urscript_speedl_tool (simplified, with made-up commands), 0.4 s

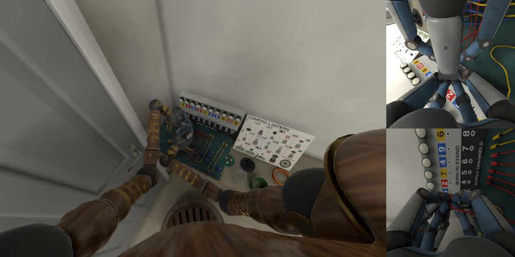R -28 776 544, 49 7 87, -66 68 32, 15, tips 0 -19 176, 16 0 175, 0 15 175, -16 0 174. L -25 762 578, 73 69 1, -62 66 -42, 0, tips 0 10 182, 9 -1 184, -1 -8 183, -9 1 183. Base. Head -10 54. Camera 946, 0 81 58, 100 0 0

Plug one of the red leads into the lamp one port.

right: speedl(in_tool([0.000, 0.000, 0.000, 0.00, 0.00, 0.00]), a=5)
right: rq_move(255)
right: set_thumb([0.000, 0.028, -0.013])
right: set_index([-0.033, 0.000, -0.021])
right: set_middle([0.000, -0.035, -0.020])
right: set_ring([0.037, 0.000, -0.022])
left: speedl(in_tool([0.000, 0.000, 0.000, 0.00, 0.00, 0.00]), a=5)
left: rq_move(255)
left: set_thumb([0.000, 0.000, 0.000])
left: set_index([0.000, 0.000, 0.000])
left: set_middle([0.000, 0.000, 0.000])
left: set_ring([0.000, 0.000, 0.000])
set_base([0.000, 0.000, 0.000])
set_head([0.00, 0.00])
